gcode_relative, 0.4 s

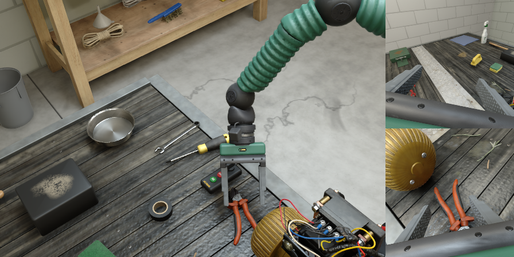R 583 -135 777, 14 67 -73, 98 -20 0, 78. L 479 336 1102, 94 -5 -33, -15 -95 -28, 110. Base. Camera 750 493 1701, -7 -70 -71, -98 17 -8

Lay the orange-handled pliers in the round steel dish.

T1 G91 G1 X8.2 Y-11.3 Z-11.8 A0.1 B0.0 C11.2 S78.0
